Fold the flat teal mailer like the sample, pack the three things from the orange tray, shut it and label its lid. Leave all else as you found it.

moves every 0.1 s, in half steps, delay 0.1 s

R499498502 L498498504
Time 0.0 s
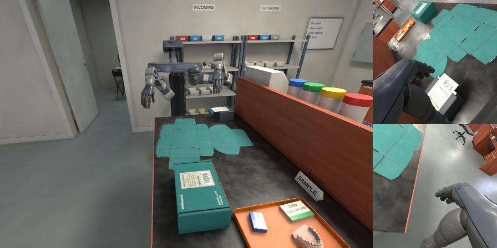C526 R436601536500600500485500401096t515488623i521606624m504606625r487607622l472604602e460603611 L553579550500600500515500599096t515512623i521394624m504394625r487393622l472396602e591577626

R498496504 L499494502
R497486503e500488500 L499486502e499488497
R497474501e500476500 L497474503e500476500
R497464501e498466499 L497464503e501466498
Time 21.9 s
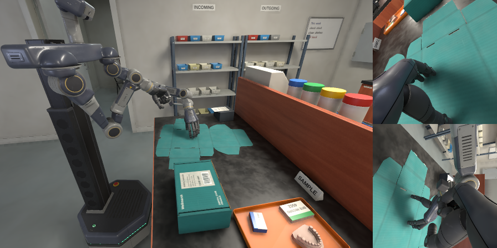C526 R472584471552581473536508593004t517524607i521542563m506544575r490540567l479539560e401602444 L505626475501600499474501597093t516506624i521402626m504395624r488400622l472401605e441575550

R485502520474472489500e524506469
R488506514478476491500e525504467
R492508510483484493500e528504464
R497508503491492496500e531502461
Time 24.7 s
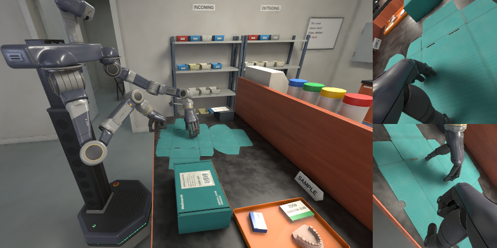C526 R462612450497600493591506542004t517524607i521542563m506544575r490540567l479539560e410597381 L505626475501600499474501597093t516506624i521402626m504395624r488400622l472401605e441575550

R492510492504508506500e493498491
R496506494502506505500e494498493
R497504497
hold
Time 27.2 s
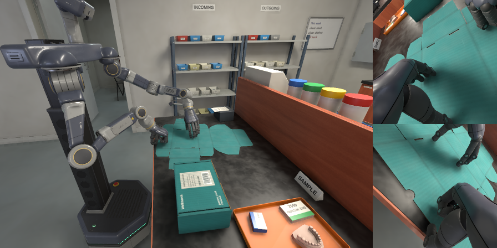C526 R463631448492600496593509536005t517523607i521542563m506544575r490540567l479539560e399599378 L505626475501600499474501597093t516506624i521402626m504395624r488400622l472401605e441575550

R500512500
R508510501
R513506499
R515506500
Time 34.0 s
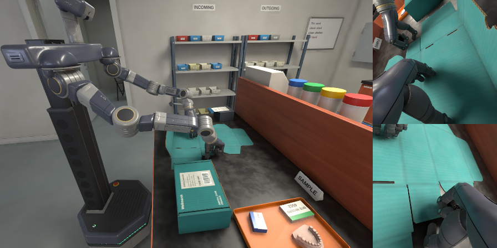C526 R531632419495600494561508579004t517524607i521542563m506544575r490540567l479539560e446566386 L505626475502600499474501596091t516506625i521403626m503396624r488400622l472401605e441575550

R500506511
R500506515
R500504515
R501496509503500497500
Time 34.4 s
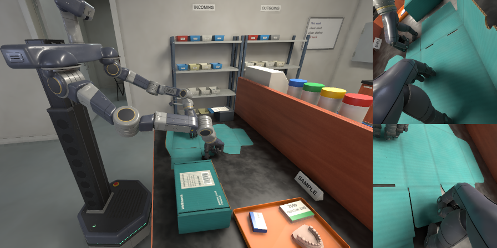C526 R531632421495600494561508579004t516523606i521542563m506544575r490540567l479539560e446566387 L505626475502600499473501596091t516506625i521403626m503396624r488400622l472401605e441575550

R500488506509500493500
R500484506513500490500
R500482506513500490500
R500476511519500486500
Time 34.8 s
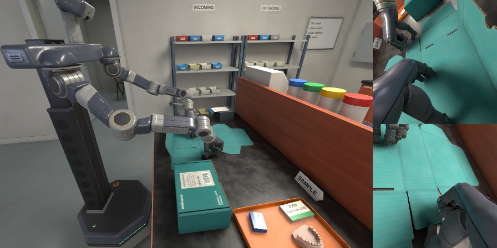C526 R531629422500600500562500579005t515523607i521542563m506544575r490540567l478539560e444568383 L505626475501600499474501596091t516506625i521403626m503396624r488400622l472401605e441575551

R498470514525500482500e471522471
R499466517525500480500
R498468521525500480500
R499470523525500482500
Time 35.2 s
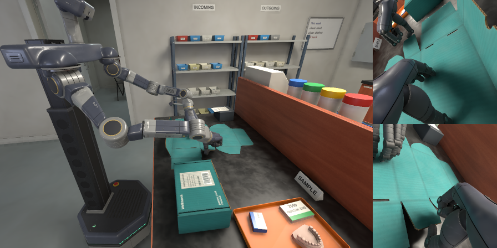C526 R532622424514598517560478577006t515522607i521542563m506544575r490540567l478539560e438573378 L505626475502600499473501596091t516506625i521403626m503396624r488400622l472401605e441575551

R500474526521500485500
R500478532515500491500
R500484537
R501492550499500502500
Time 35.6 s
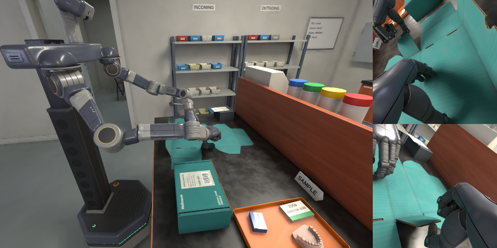C526 R532616430523593529557463573004t516523606i521542563m506544575r490540567l479539560e433578377 L505626475501600499473501596091t516506625i521403626m503396624r488400622l472401605e441575550

R499500560493500506500
R500506563484498513500
R502510559478500517500e547456524
R501518556481500514500
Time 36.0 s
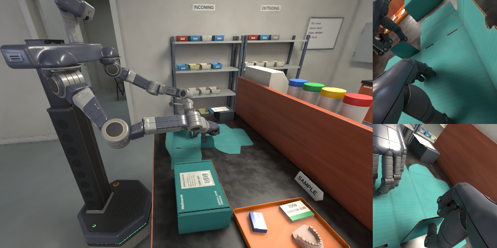C526 R531616442516596522559473576005t516523607i521542563m506544575r490540567l479539560e437575380 L505626475502600499473501596091t516506625i521403626m503396624r488400622l472401605e441575551

R499528556488500508500
R499538549
R501544539
R500530522
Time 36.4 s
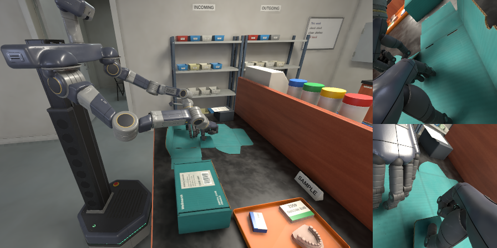C526 R531623453511598514560483578005t516523607i521542563m506544575r490540567l479539560e444572387 L505626475501600499473501596091t516506625i521403626m503396624r488400622l472401605e441575550

hold
hold
hold
R502476475
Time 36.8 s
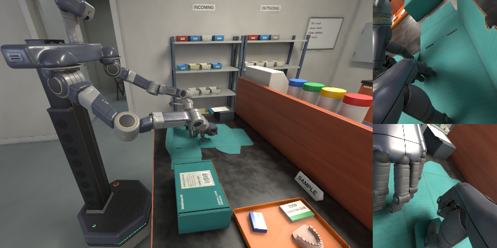C526 R531625455511598514560482578004t517524606i521542563m506544575r490540567l479539560e444573390 L505626475502600499473501596091t516506625i521403626m503396624r488400622l472401605e441575550

R504452450
R503454434509500493500e477498451
R500472431519500486500e461522454 L492530503
R502494427522500483500e453538468 L488504504503504503500
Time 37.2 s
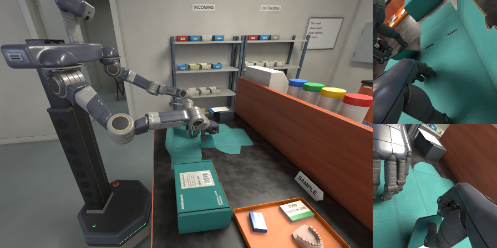C526 R531617444515597519559476577004t517524606i521542563m506544575r490540567l479539560e441572383 L505626475501600499473501596091t516506625i521403626m503396624r488400622l472401605e441575550

R497504428518498488500e461532480 L480478502503506503500
R478486433497490503500e484492470 L458472498499510502500i500503500
R453462442476486516500 L432478496498514499500t500511498i500494498
R428456453473494519500 L421494498500516500500m500501500
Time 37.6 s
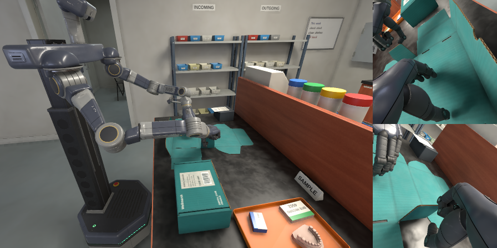C526 R529615429517596524555471578004t517524606i521542563m506544575r490540567l479539560e434576375 L499623475500600500479500598074t515493627i521407627m504400626r488400622l472401605e440575553

R414462467478506517500 L427506498500516500500
R407472479487518510500e441494443 L451534499500512500500
R402478490496526505500e426506448 L477554499
R402482496498528504500 L489540500500502494500t500501500
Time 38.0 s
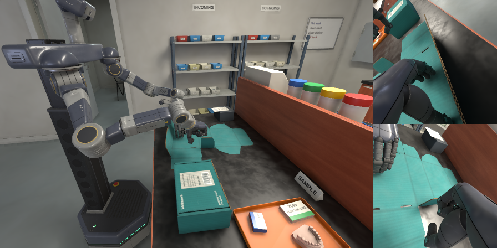C526 R509607421509599510563487576004t517524606i521542563m506544575r490540567l479539560e425571362 L486626474501600499489501599089t515505624i521401625m504402625r488400622l472401605e433580557

R403484499498528504500 L491534505505502487500
R408490508500528500500 L493534506503500486500m502497501e481514509
R444496509501518498500 L495534507501500492500m502496501
Lt503498501m502496501
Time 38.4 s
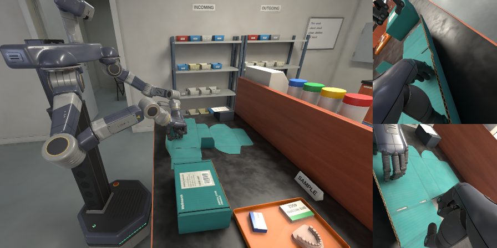C526 R489604421511599508578487562004t517524606i521542563m506544575r490540567l479539560e406576356 L485626474511599500488502599090t513507624i521401625m503403625r488400622l472401605e430581558

R503502503 Lt504498501m502496501
Li501501501
Lt505497501
L502500501500500500500m502495501
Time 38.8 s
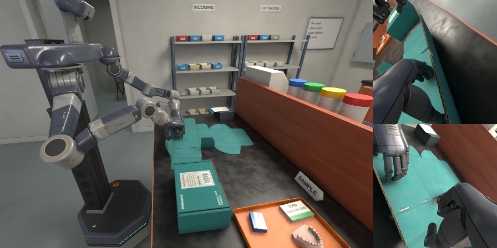C526 R488604422511599508578487561004t517524606i521542563m506544575r490540567l479539560e404577356 L485626474512599500488502599090t513507624i521401625m504402625r488400622l472401605e430581559

Lt505497500
L501504498i500501500m501498500
Lt500499500m499502500
Lm498502499
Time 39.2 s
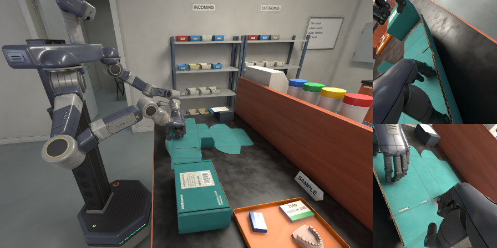C526 R489604422510599508578487561004t517524606i521542563m506544575r490540567l479539560e405577355 L486626474512599500488501599091t517506624i521401626m505398626r488400622l472401605e430581559

R496500500 Lt499499500m499503499
R483500504501506498500 L498516506i500499500
R461498510502512496500 L494532508499500497500m500501500
R439508516504518495500 L494538510501502492500t500498501
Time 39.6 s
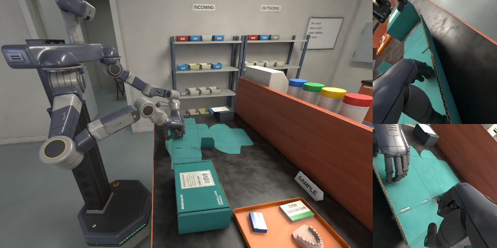C526 R486604422512599508580486559004t517524606i521542563m506544575r490540567l479539560e403578356 L485626474513599500488502599091t515507624i521401626m504401625r488400622l472401605e430582559

R427526524506524492500 L495538511501502487500t501497501
R445552523506520492500e405558541 L498538510499502491500t502498501
R477578514503510497500e428536533 L500538511499502497500t503498501
R497568507500504500500e462516519 Lt504498501i503500500
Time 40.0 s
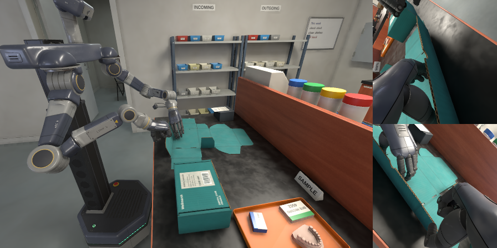C526 R473612426519598510586479546004t517524606i521542563m506544575r490540567l479539560e385589362 L484626474521598501488501599090t512506624i518400625m504401625r488400622l472401605e427583560

R503532503e487506505 Lt505499501
Re498502499 Li504500500
Lt506499500
Li505501500
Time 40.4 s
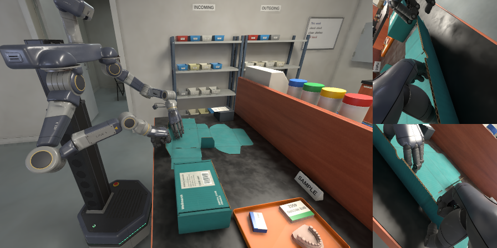C526 R472618426519598510587478545004t517524606i521542563m506544574r490540567l479539560e380592365 L484626474521598501488501599090t512505625i519400625m504401625r488400622l472401605e427583560

R522500500499492502500 Lt507499500i505501500
R548498500499482502500 L502538510i505501500
R561494504499474502500 Li506502501
R563492511499470502500 Lt507499501
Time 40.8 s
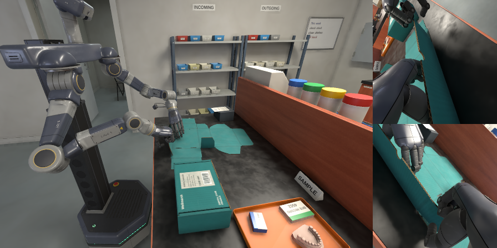C526 R478617426518598511582479553004t517524606i521542563m506543572r490540567l479539560e386589362 L485626474522598502488501599090t514505624i520400624m504401625r488400622l472401605e427583560

R555488523500466500500
R545486534501464498500 Li505502501
R534488544503466499500
R524490553502466501500 Lt506498500i504502501
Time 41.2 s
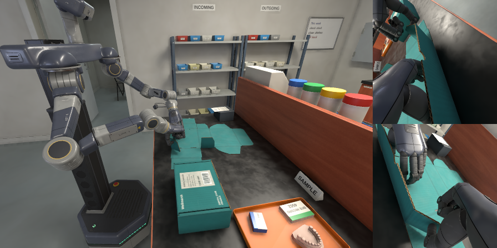C526 R489615432514598515566479572005t517523607i521542563m506544575r490540567l479539560e404580357 L485626474521598501488502599090t515506624i521400625m504401625r488400622l472401605e427583560

R509494558500464500500
R495498559501464498500
R481502557500466500500e534494516 Lt506498501
R470506552500466500500e527494513
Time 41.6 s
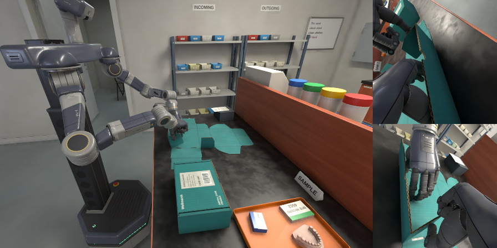C526 R489614444510598519544479587005t516523607i521542563m506544575r490540567l479539560e416577361 L485626474521598501488502599091t515506624i521400625m504401625r488400622l472401605e427583560

R475506535500476500500
hold
hold
R501502503
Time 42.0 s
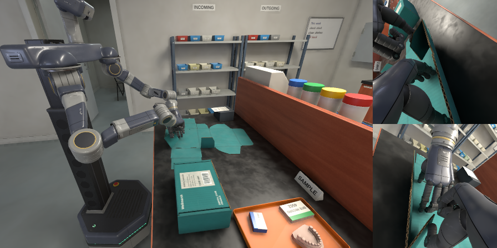C526 R485614450507598520532479592005t516523607i521542563m506544575r490540567l479539560e420576363 L485626474521598501488502599090t515506624i521400625m504401625r488400622l472401605e427583560

Li504503501
R513498488500510500500
R528496468500524500500
R530496454500534500500 Lt506498501
R521500448499534502500
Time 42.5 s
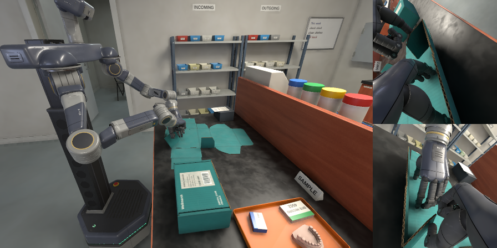C526 R488614446509598519540479589004t517524607i521542563m506544575r490540567l479539560e418576362 L485626474521598501488502599090t515506624i521401626m504401625r488400622l472401605e427583560

R511502448499534502500
R499504450498534499500e452504480 Li503502500
R505506441493510501500e479484478 L497540512498502499500
R523506429485476509500 L497540512499502497500
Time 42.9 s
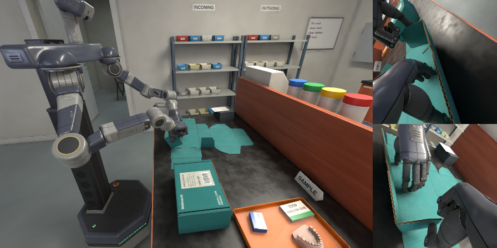C526 R490614434513598516562479576004t517524607i521542563m506544575r490540567l479539560e409577357 L485626474521598501488502599090t515506625i521401626m504401625r488400622l472401605e427583560

R532508422483458510500 L500538511499504497500t507498500
R530512422484454508500 L500538511499504497500
R525518419486452507500 L499540513499502497500
R521524418484452507500 L499540513499502497500i503503501
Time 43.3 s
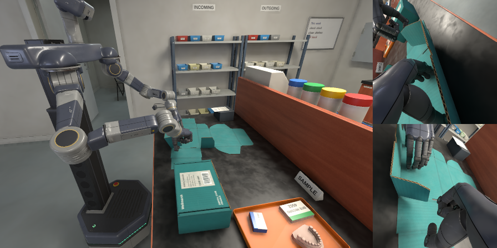C526 R495616416504600507542492591004t517524607i521542563m506544575r490540567l479539560e415570355 L485626474525597501489502599091t515506624i521400625m504401625r488400622l472401605e425584560

R519538423482458506500e548472515 Lt507497500
R518552436479466504500e544476518 L502538512497502501500
R513558458482478501500 Lt507497501
R507558483491490501500 Li503504501
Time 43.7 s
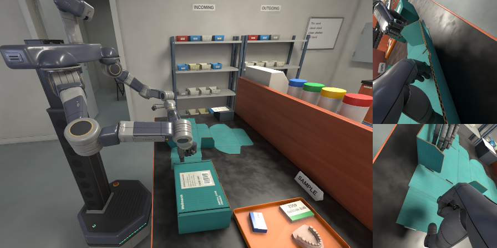C526 R498624399500600495511505599004t517524607i521542563m506544575r490540567l479539560e426564359 L485626474528596501489502599091t515506624i521400625m504401625r488400622l472401605e424585560

R503542499
hold
R501504503 Li503504501
hold
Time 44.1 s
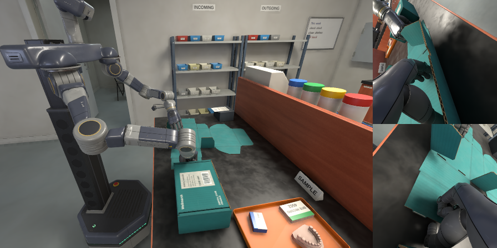C526 R499632396500600492507508599004t517524606i521542563m506544575r490540567l479539560e428567362 L485626474528596501488502599091t515506624i521400625m504401625r488400622l472401605e424585560

Li502505501
R501504507
R502504512
R502504516
R501502518
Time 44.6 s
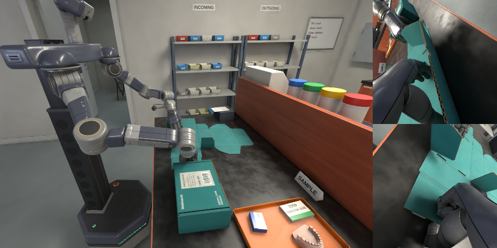C526 R499632397500600491507509599004t517524606i521542563m506544575r490540567l479539560e428567362 L485626474528596501489502599091t515506624i521400625m504401625r488400622l472401605e424585560

R501498513 Lt507496502i502505502
R501490507
R501490498
R502496486 Lt507496501
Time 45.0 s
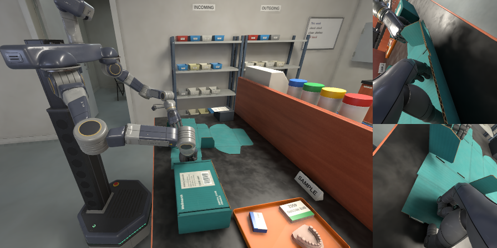C526 R499631398500600491507509599005t517523607i521542563m506544575r490540567l479539560e428567362 L485626474528596501489502599090t515506625i521401626m504401625r488400622l472401605e424585560

R503504486
R503512497
R501512509
R501506513 Lt507496500i503505500
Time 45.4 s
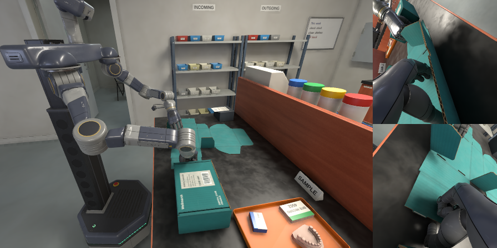C526 R499632396500600492507508599004t517524606i521542563m506544575r490540567l479539560e427567362 L485626474528596501489502599090t515506625i521401626m504401625r488400622l472401605e424585560

R502504516e502496501
R502504516 Li503505500
R501496513504500500500
R501488509511500500500
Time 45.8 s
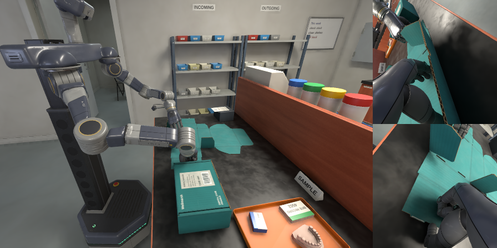C526 R499632398500600492507508599005t517523606i521542563m506544575r490540567l479539560e428566362 L485626474528596501489502599091t515506624i521400625m504401625r488400622l472401605e424585560

R501482507515500500500
R501480507515500500500 Li502506502
R500476511520500499500 Lt507495502
R500470515525500497500
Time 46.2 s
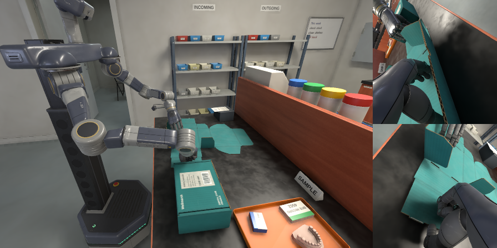C526 R499628399500600503507497600006t517522608i521542563m506544575r490540567l479539560e427567362 L485626474528596501489502599091t515507624i521400625m504401625r488400622l472401605e424585560

R501468518529500499500 Lt508495502
R500470522530498500500 Lt508494501
R500470526531498498500
R499472528531500498500e498512504
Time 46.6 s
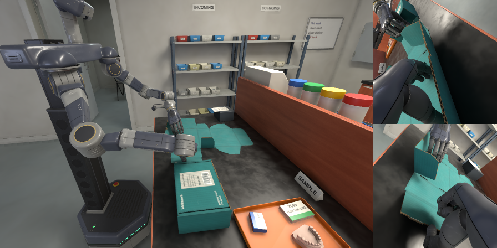C526 R499621401502597524507476597007t516521608i521542563m506544575r490540567l478539560e425570362 L485626474528596501489502599091t515507624i521401625m504401625r488400622l472401605e424585560

R500476530530500500500
R499480534530498500500
R500486548529498499500
R501492561523498501500 Lt508493502
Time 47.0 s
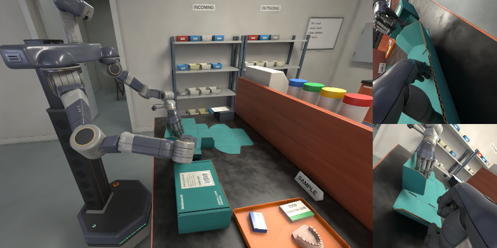C526 R499613407504589545506455589004t516524605i521542563m506544575r490540567l479539560e424572363 L485626474528596501489502599091t515506624i521400625m504401625r488400622l472401605e424585560

R499512539510498502500
R502538496496500500500
R503554471487502501500
R505548467482500501500
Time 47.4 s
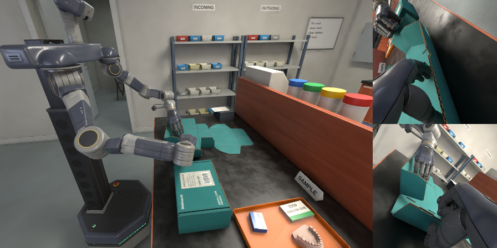C526 R499617410504587548506451587004t517524606i521542563m506544575r490540567l479539560e425575366 L485626474528596502489502599090t515506625i521400625m504401625r488400622l472401605e424585560

R502534496484500502500e503492497
R500514532493500501500 Li503507502
R501490546503500499500 Lt508494501
R500470541507500499500
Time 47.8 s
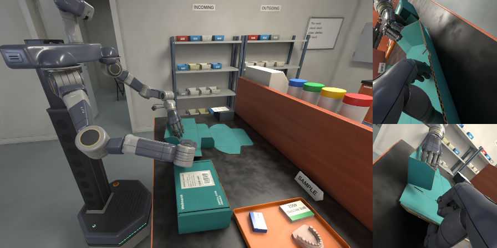C526 R498622411503591541506458591004t517523607i521542563m506544575r490540567l479539560e425575366 L485626474528596501489502599090t515506625i521400625m504401625r488400622l472401605e424585560

R501456535
R501454535
R500456541495500502500 Lt508494501i502507501
R501462550490500502500e506482490
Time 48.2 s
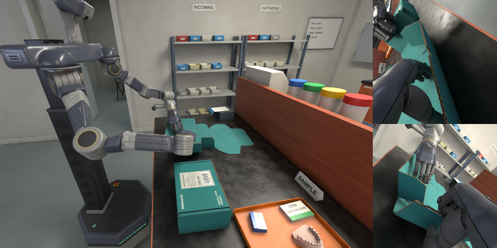C526 R498613417504590543506457590007t517521607i521542563m506544575r490541567l479539560e424575365 L485626474528596501489502599090t515506624i521401626m504401625r488400622l472401605e424585560

R501470556487500501500
R501476561484500502500
R501484565481500503500
R500492567481500505500
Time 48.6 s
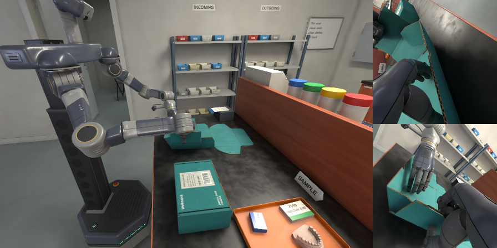C526 R498605427504595531506469595006t517521607i521542563m506544575r490541566l479539558e426570363 L485626474528596501489502599091t515507624i521401625m504401625r488400622l472401605e424585561

R500500567482500506500e531474513 Lt508493502
R501506565483500504500
R502512564485500505500 Lt509493502
R503514562487500505500
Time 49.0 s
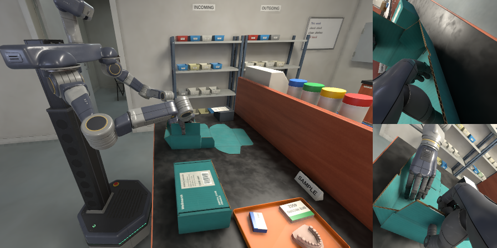C526 R498603440503598517506482598005t516523607i521542563m506544575r490541566l479539558e433564365 L485626474528596501489502599090t515506624i521400625m504401625r488400622l472401605e424585560

R503512545491500505500t501501500
R504510521
hold
hold
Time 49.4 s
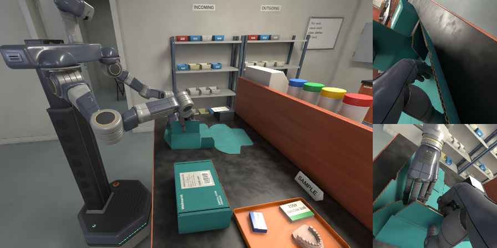C526 R497604446502599512506488599006t516522608i521542563m506544575r490541567l480539558e438562369 L485626474528596501489502599090t515506625i521400625m504401625r488400622l472401605e424585560

R505506498 Li502508502
R506504464510502502500e477512482
R507504425523502501500e455528468 Lt509494501
R507514405530500501500e449538472
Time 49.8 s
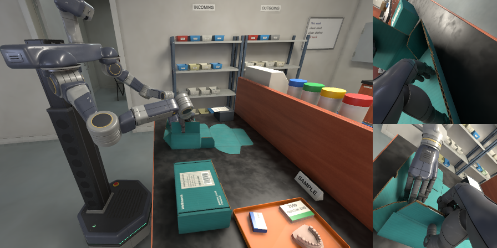C526 R498604441503598517506483598005t517523607i521542563m506544575r490541567l479539558e435563367 L485626474528596501489502599090t515506625i521400625m504401625r488400622l472401605e425585560

R507526405532498502500e456542486
R505540414532498502500e466540499
R506546418530500501500e478532506 L502536512498502506500t509494501i503508501
R505530415522500500500e490514502 L505516513497502523500
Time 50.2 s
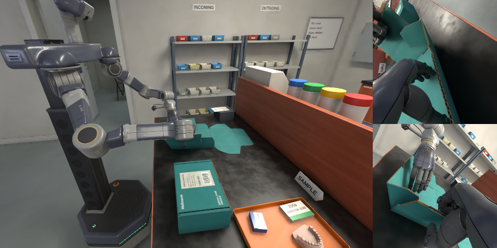C526 R498609422503591540506460591004t517523607i521542563m506544575r490540567l479539560e425572364 L485626474528596501489502599090t515506624i521401626m504401625r488400622l472401605e424585560

R504506413513500499500e500492494 L510490513497500540500
R503476419498500499500 L511452511496498535500
R499450430485500500500 L511418511495496522500t499501500i499502500e542452502
R492430458475502503500 L513408516497496512500t493504499i498495499e533450509
